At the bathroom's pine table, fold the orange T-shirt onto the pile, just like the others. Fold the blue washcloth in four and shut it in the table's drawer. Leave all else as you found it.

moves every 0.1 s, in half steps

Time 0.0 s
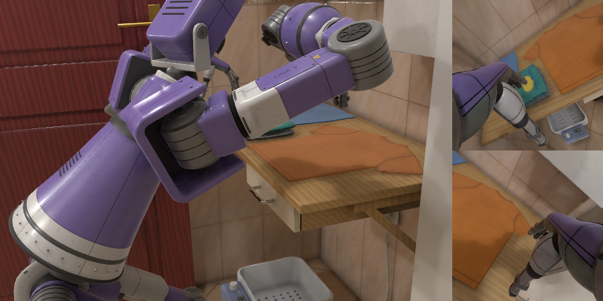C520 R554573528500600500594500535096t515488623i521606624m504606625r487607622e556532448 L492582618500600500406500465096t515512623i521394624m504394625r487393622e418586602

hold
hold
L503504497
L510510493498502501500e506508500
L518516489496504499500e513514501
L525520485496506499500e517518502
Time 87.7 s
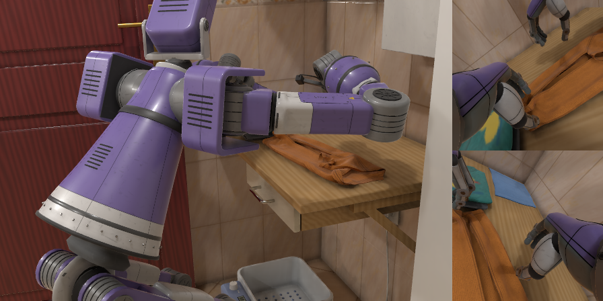C520 R574600585505599509534489594047t515515625i521577625m504577625r488578622e579569484 L532604603512599502408512464047t515484625i521422625m504422626r487422621e438585625

R484508546496466499500 L490504503497466505500
R485508544498466501500 L492504502497468503500
R487508543498466501500 L492504502497468503500e520496499
R486508541496468499500 L492504502497468505500
R485508542496468499500e494496547 L491504505497468505500
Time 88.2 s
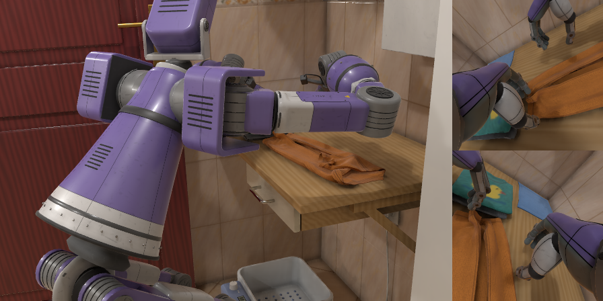C520 R570602597503600507503493600047t515515625i521577625m504577625r488578622e578570495 L529605603508600503422508438047t515484625i521422625m504422626r487422621e444585624

R486508539498470501500 L490506503497470503500
R487508537498472501500 L492504502499472502500
R487508537498472501500 L494504502497472505500
R487508537496472499500 L495502504497472505500e522488498
R489506536496472499500 L493502504497472503500e517476502
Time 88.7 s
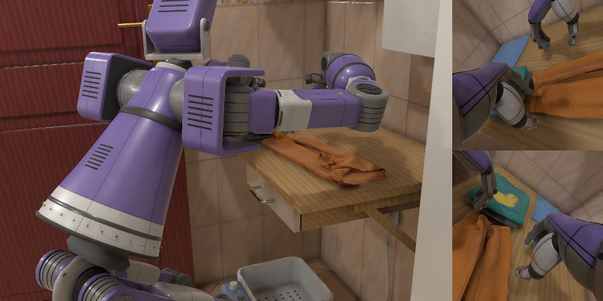C520 R567604607501600504477496597047t515515625i521577625m504577625r488578622e576570508 L527606604505600502441504419047t515484625i521422625m504422626r487422621e450584622

R489506534498474499500 L492502502499474502500e514470505
R490506532498476501500 L492504502499476502500e513470503
R490506530498476501500 L494502502499476502500e513470503
R490506530498478501500 L494502502497478503500e513470503
R489506528498478499500 L494502502497480503500e509470504
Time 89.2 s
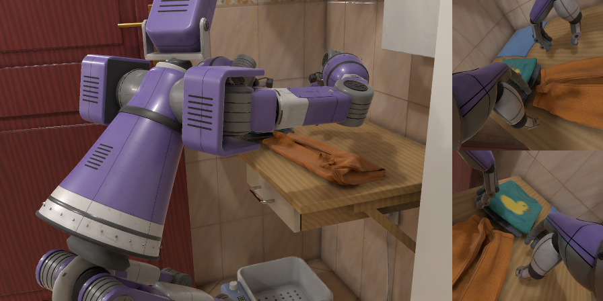C520 R564606615500600502456498590047t515515625i521577625m504577625r488578622e571571520 L525607605502600500460501408047t515484625i521422625m504422626r487422621e453577623

R491504527498480499500 L495502504499482502500
R492502525498482499500 L497502503499482502500e512482499
R493506521498484499500 L496502501499484502500
R495504518498486501500 L496500501499486502500e508484500
R495502512500490500500 L496502501498490501500
